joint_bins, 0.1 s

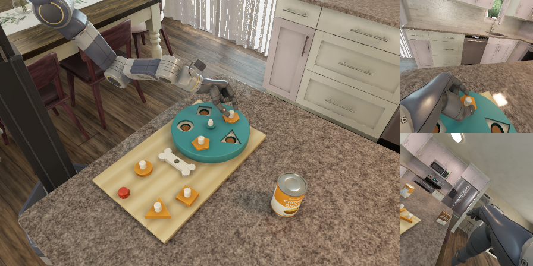R joints -55 19 48 134 4 -69 -16, 484 -101 238, 65 17 -74, 72 19 67, 96, tips 15 -12 123, 21 106 124, 4 106 125, -13 107 122, -28 104 102. L joints 62 32 -45 90 -14 -71 103, 541 531 80, 70 11 -71, 17 -99 1, 15, tips 15 -25 124, 15 -66 126, 7 -45 64, -10 -43 57, -22 -41 52. Torso joints 602. Base. Camera 1063 -6 720, -55 43 -71, 62 79 0

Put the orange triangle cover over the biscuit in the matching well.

128 128 128 128 128 128 128 255 128 128 128 128 128 128 128 128 128 128 128 128 128 128 128 125 129 128 132 128 124 127 46 128 128 128 128 128 128 128 127 129 128 128 128 128 128 128 128 128 128 128
